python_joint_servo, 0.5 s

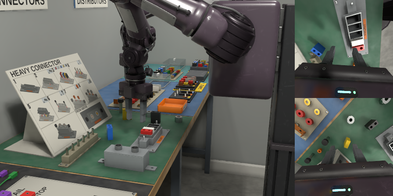R joints 123 42 -125 105 -72 21 -83, 480 -217 145, 0 0 -100, -78 62 0, 47. L joints 120 12 -122 115 -56 17 81, 380 27 87, 0 1 -100, -95 32 1, 47. Torso joints 739. Base. Camera 11 1108 464, 28 -92 -26, -96 -29 0
right.servo_j([2.153, 0.726, -2.184, 1.834, -1.262, 0.359, -1.442])
right.gripper.move(0.047)
left.servo_j([2.098, 0.206, -2.135, 2.015, -0.972, 0.289, 1.417])
left.gripper.move(0.047)
torso.move(0.739)
base.move(0.000, 0.000, 0.000)

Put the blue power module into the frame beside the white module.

right.servo_j([2.194, 0.712, -2.266, 1.823, -1.201, 0.379, -2.090])
left.servo_j([2.100, 0.131, -2.271, 1.749, -0.878, 0.409, 0.651])
left.gripper.move(0.055)
